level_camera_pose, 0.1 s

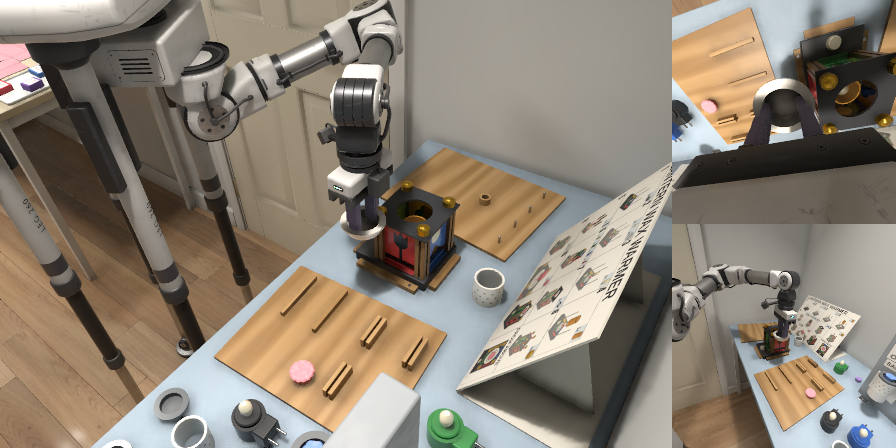R -1 582 656, -1 100 0, 62 0 78, 35. Base. Camera 754, -6 66 75, 100 8 0
R500645414499600500562500578035 B500500500

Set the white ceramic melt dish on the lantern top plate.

R510642421500600500562500578042
